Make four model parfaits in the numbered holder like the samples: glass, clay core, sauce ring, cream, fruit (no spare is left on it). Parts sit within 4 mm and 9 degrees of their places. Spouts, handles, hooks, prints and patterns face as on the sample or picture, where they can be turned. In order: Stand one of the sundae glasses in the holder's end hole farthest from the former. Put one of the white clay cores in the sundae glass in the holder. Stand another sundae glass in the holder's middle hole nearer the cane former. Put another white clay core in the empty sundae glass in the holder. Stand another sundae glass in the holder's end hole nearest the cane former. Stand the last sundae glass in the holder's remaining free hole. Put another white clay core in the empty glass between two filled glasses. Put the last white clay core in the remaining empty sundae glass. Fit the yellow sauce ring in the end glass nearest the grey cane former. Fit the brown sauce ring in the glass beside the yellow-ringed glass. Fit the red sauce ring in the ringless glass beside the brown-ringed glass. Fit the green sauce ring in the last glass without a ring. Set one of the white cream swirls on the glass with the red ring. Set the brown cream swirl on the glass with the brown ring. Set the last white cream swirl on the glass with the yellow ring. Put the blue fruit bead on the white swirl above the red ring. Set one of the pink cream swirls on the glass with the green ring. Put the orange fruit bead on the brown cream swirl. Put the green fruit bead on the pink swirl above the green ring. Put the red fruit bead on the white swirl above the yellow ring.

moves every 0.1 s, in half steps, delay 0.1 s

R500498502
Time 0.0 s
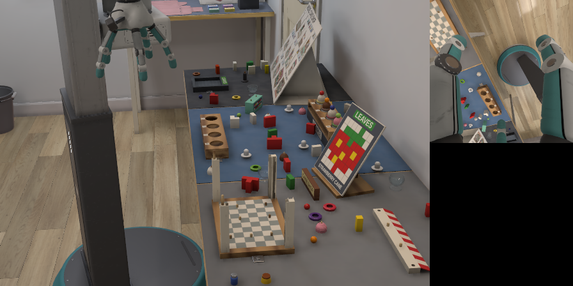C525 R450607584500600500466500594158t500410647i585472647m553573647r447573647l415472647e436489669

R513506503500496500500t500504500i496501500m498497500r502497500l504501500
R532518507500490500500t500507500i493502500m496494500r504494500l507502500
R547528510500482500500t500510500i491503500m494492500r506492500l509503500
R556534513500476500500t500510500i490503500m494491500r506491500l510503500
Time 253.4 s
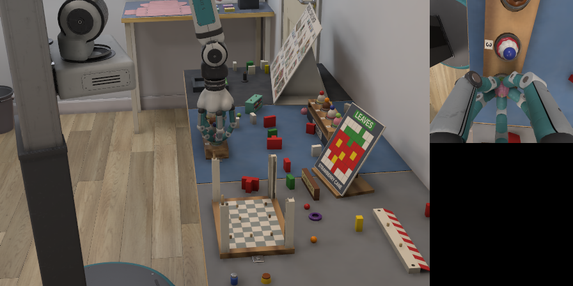C525 R497680641500600500574500433019t500484645i517495646m510515646r490515645l484495645e467520639

R500500498t500510495i484505491m491487491r509486491l516505491
R498490498t500508496i487504493m492489493r508489493l513504493
R498482498t500507497i489504494m494491495r506491495l511505494
R498482498t500503499i495502498m497496498r503496498l506503497
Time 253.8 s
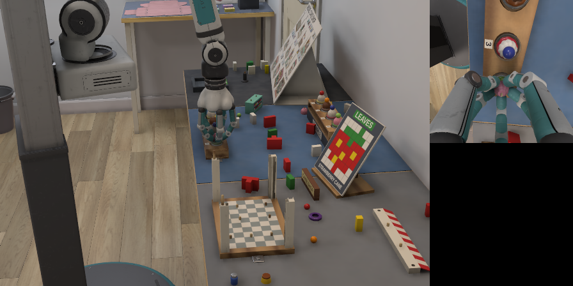C525 R497678641500600500574500433020t500482646i517494646m511515646r490515646l483494646e465519639

hold
hold
Rt500504498
hold
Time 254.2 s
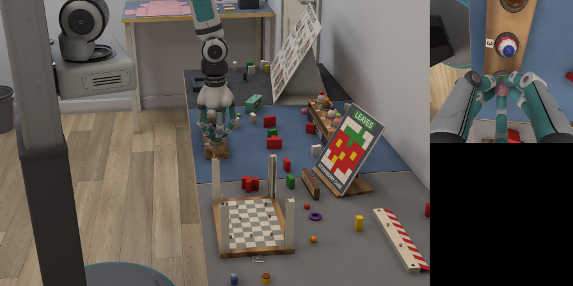C525 R497677641500600500574500433022t500482646i518494647m511515646r489515646l483494646e464518639

hold
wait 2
R498496498
hold
Ri493501497
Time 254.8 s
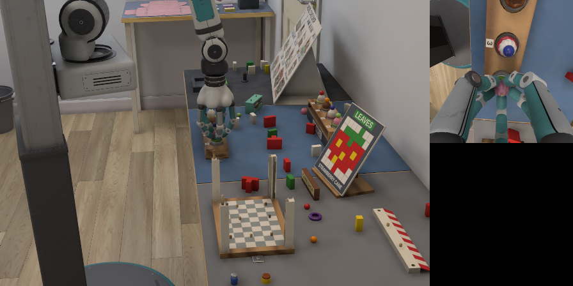C525 R497677641500600500574500433021t500482646i518494647m511515646r489515646l483494646e464517639

R500498500
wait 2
R498498498
hold
R498500498
R498510498
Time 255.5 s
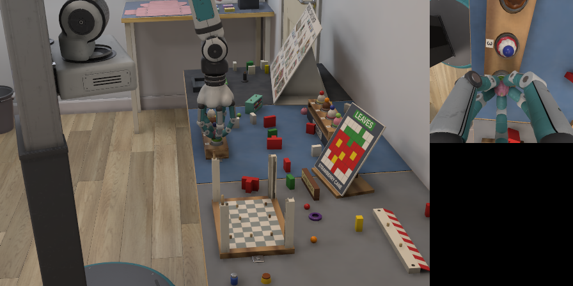C525 R497676641500600500574500433021t500482646i518494647m511515646r489515646l483494646e464517639

R498520498
R500516498
R500504498
hold
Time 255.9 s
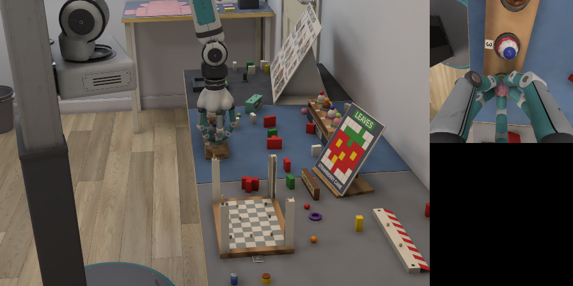C525 R497679641500600500574500433021t500482646i518494647m511515646r489515646l483494646e467519639

Rt500505498i494503497r503495498
hold
hold
hold
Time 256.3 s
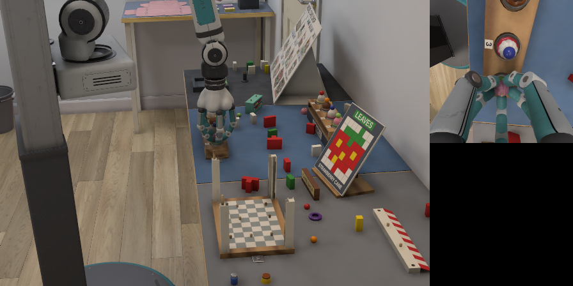C525 R497679641500600500574500433021t500482646i518494647m511515646r489516647l483494646e467519639

Rt500503498i496501498m498497498r502496498l505502498
R498498498t500501499i499500499m499499499r501499499l501500499
Rt500499500i501500500m500501500r500501500l499500500
hold
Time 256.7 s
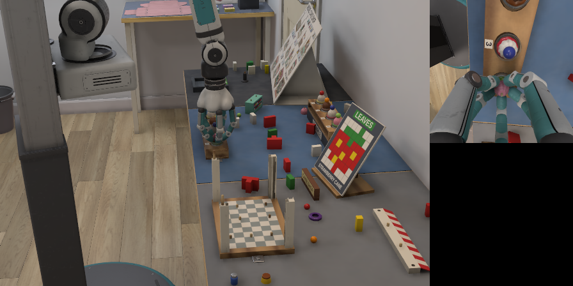C525 R497679641500600500574500433023t500481646i519494647m512516647r489516647l482494647e466519639

Rt500499500i501500500m501501500r499501500l499500500
Rt500499500
Rt500496500i503499500m502503500r498503500l497499500
Rt500495500i505498500m503504500r497504500l495498500
Rr497503500
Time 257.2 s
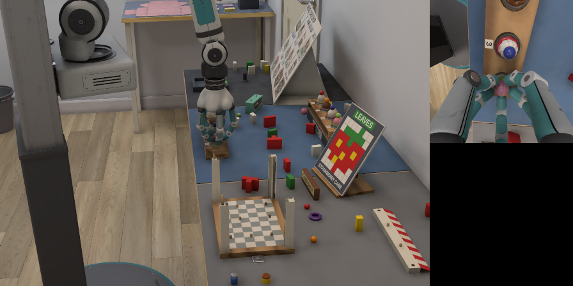C525 R497679641500600500574500433028t500478646i521494647m513518647r488518647l480493647e466519639

Rt500497500
R500494500t500502500i498500500m499498500r501498500l502501500
R500474498t500501500i498500499m499498499r501498499l502501499
R506454490t500504498i493502497m496495497r504494497l507503497
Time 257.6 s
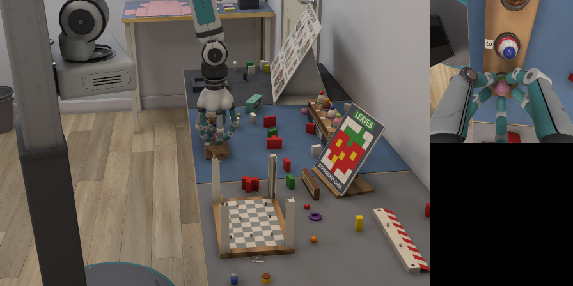C525 R497677641500600500574500433032t500477646i523492647m514519647r486519647l478493647e464518639

R529456465t500502500i498501500m499498500r501498500l502501500
R556472439t500501500i499500500m499499500r501499500l501500500
R573492423500496500500t500502499i497501499m498497499r502498499l503501499
R577506420500490500500t500501501i499500501m500500501r500500501l500500501
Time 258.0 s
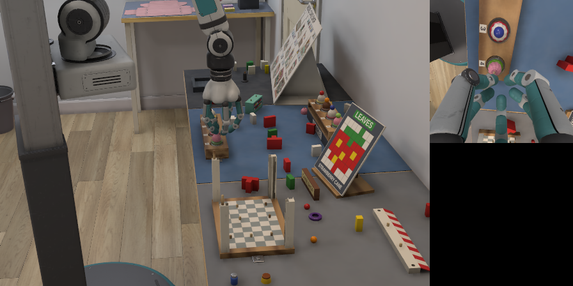C525 R505671632500600500575500433027t500478646i520493646m513517646r488517646l481494646e463517633

R575514419500482500500t500501500i499501500m499499500r501499500l501501500
R575514419500476500500t500502500i497501499m498497499r502497499l503501499
R575510419500470498500t500499500i501500500m500501500r499500500l499500500
R574506417500468498500t500500501i501500501m500501501r499501501
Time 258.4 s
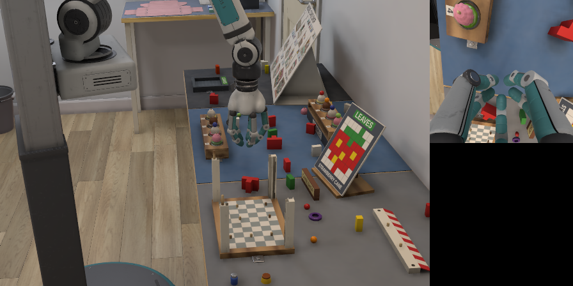C525 R522674615499600501584501445022t500480646i518494645m511515645r489515645l483495645e471525623

R572502417498468498500
R572500417498468498500
R572498417500468498500
R570498415500468500500l500500501
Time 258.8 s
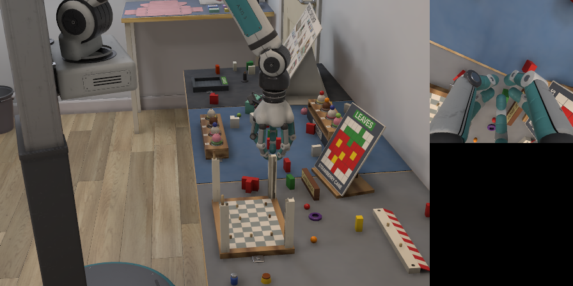C525 R538674597500600501594500467025t500480647i520494647m512517647r488517647l481494646e478534614

R565498410498470500500
R558498406498472498500
R546498402500480498500
R535500396500488498500
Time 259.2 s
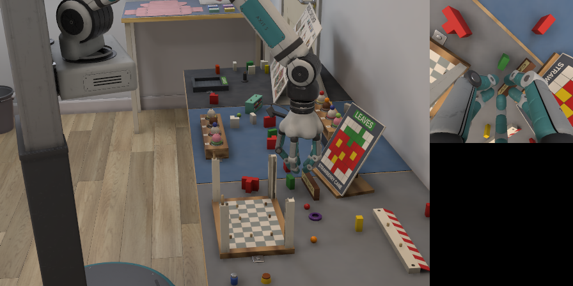C525 R552674577500600500599500488025t500480647i520494647m512517647r488517647l481494647e482545605

R520502391
R505504390
R493506391
R485506393
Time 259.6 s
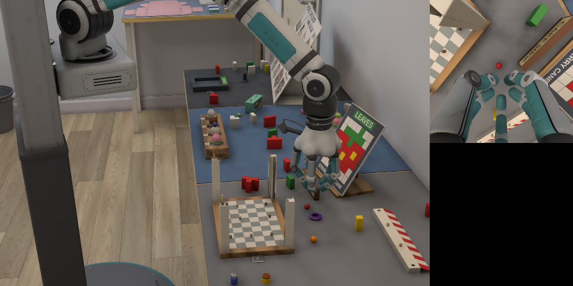C525 R556676550500600501600500491025t500480647i520494647m512517647r488517647l481494647e483557594

R479506394
R479506400
R480506418
R485504442
